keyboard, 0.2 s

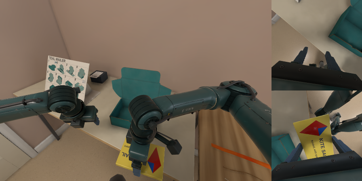R 19 388 171, 0 100 1, -28 1 -96, 97. L -204 386 301, -1 94 35, 100 0 4, 60. Base. Camera 527, 0 58 82, 100 0 0

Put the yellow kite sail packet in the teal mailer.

R> x6 B 29 29 0.0
